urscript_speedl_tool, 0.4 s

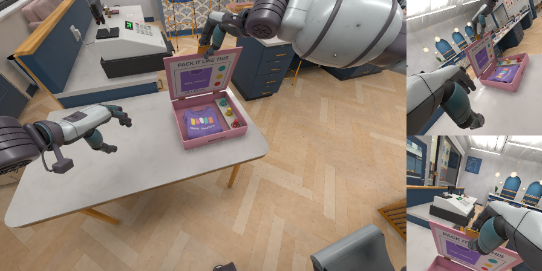R 10 258 609, -43 87 23, -28 -37 88, 17, tips 21 39 154, 29 77 154, 6 77 155. L -273 394 311, 10 95 29, -29 31 -90, 70, tips 21 -13 153, 30 -103 154, 6 -103 154. Base. Head -20 52. Camera 619, 0 79 62, 100 0 0

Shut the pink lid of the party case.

speedl(in_tool([-0.002, -0.066, 0.001, -0.12, 0.00, -0.04]), a=5) # right
rq_move(220) # right
set_thumb([0.000, 0.000, 0.000]) # right
set_index([0.000, 0.000, 0.000]) # right
set_middle([0.000, 0.000, 0.000]) # right
speedl(in_tool([0.000, 0.000, 0.000, 0.00, 0.00, 0.00]), a=5) # left
rq_move(105) # left
set_thumb([0.000, 0.000, 0.000]) # left
set_index([0.000, 0.000, 0.000]) # left
set_middle([0.000, 0.000, 0.000]) # left
set_base([0.000, 0.000, 0.000])
set_head([0.00, 0.00])
